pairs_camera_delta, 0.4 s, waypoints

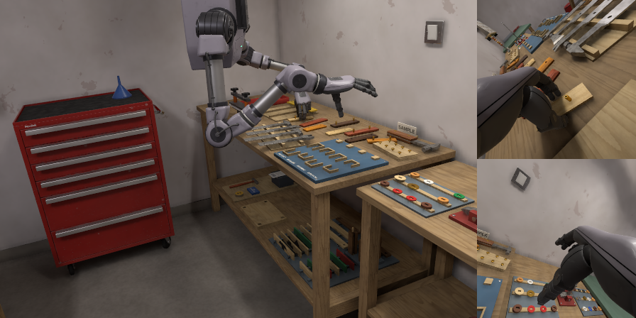R 385 -183 1284, 62 69 37, 78 -58 -22, 96, tips 15 -12 123, 26 105 124, 5 106 125, -16 106 122, -40 102 103. L 333 -227 2109, 9 93 36, -13 -35 93, 42, tips 15 -18 124, 23 -75 126, 5 -75 125, -11 -40 66, -27 -38 60. Base. Camera 606, -8 -93 -36

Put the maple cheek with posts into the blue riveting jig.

R: position x=+0 y=+0 z=+0 rotation rx=+0.0 ry=-0.2 rz=+0.4 | L: position x=+1 y=+6 z=+3 rotation rx=+0.0 ry=+0.0 rz=+0.1 grip=-3 thumb thumb_x=+0 thumb_y=-3 thumb_z=+0 index index_x=+0 index_y=+3 index_z=+0 middle middle_x=+0 middle_y=+3 middle_z=+0 ring ring_x=+0 ring_y=+0 ring_z=-1 little little_x=+0 little_y=+0 little_z=-1 | base forward=+0 left=+0 turn_left=+0.0
